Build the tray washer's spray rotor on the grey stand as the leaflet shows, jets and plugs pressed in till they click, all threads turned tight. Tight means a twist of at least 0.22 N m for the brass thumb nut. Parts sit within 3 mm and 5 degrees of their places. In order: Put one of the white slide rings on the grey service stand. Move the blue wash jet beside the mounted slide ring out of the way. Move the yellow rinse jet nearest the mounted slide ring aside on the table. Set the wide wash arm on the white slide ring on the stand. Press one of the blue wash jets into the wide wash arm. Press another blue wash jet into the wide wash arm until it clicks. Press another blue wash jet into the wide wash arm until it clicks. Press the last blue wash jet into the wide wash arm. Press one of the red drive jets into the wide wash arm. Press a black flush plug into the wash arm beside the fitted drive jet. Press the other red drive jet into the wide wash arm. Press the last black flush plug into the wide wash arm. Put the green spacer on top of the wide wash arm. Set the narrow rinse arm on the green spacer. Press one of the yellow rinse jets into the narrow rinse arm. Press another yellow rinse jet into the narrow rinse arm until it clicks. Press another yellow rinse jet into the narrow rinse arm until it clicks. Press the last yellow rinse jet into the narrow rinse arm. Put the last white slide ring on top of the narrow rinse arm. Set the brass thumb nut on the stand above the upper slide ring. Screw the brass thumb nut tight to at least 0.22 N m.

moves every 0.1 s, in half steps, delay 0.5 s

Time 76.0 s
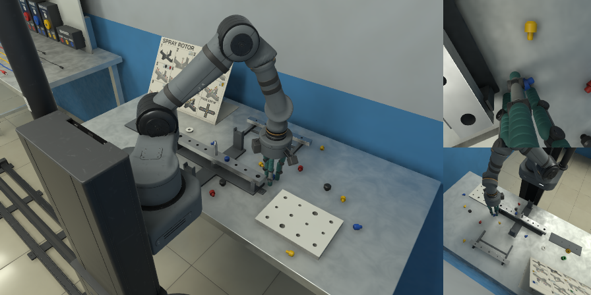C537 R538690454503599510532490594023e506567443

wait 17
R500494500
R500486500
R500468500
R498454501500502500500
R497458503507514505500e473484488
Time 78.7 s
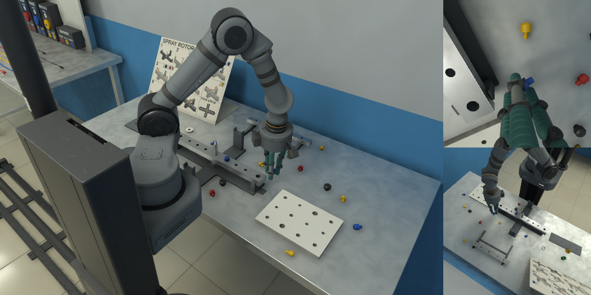C537 R537683455503599510534489593022e502562442

R481486505527550537500e529516459
R482490507525548544500
R475488507523548545500
R474488506520546548500
R474490506520542551500
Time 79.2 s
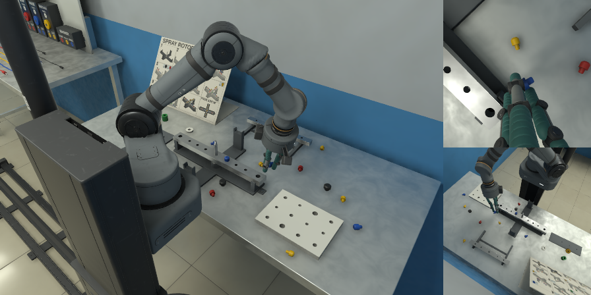C537 R533677456491594532567482572022e497568434

R477490506518538555500
R477490506517534556500
R475492504514532558500
R475492504512530560500
R474494506510526561500
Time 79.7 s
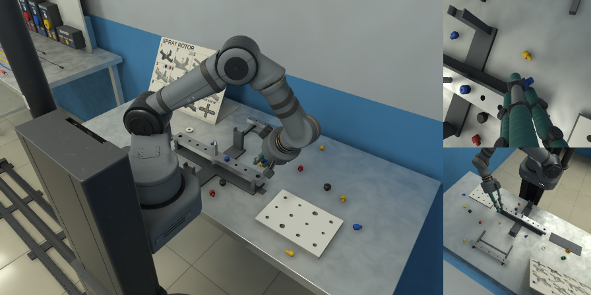C537 R527673458476577559595506532022e506572423

R475494504512522562500
R475496504510518564500
R477498503507516563500
R480502503506512559500
R481504502504506550500
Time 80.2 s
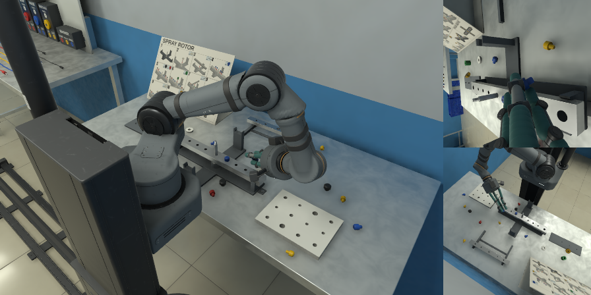C537 R521671459463550579584554506022e518583413

R488504502503502536500
R496504501502502522500
hold
hold
R498500501500500500500
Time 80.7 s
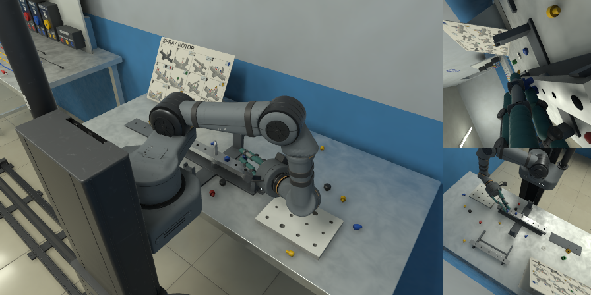C537 R514670461456518588541591502022e530600404

hold
hold
hold
hold
hold
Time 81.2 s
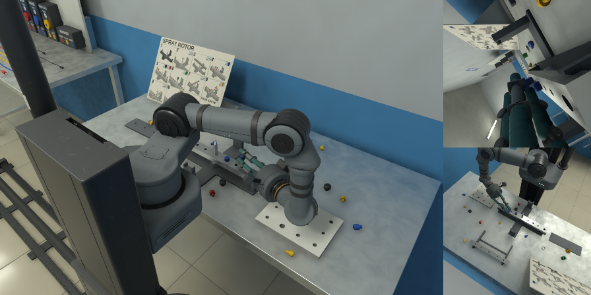C537 R514671461455510589527596503022e533607402

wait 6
R489502493
R478502489498500501500
R478502489
R482504491
R488506492
R493504495500498500500
R496504498
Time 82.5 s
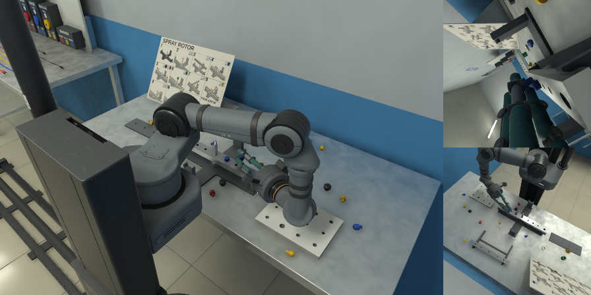C537 R511671460455510589527596503022e532607401

R497506500
R500508500
R500508500
R500506500
R500504500
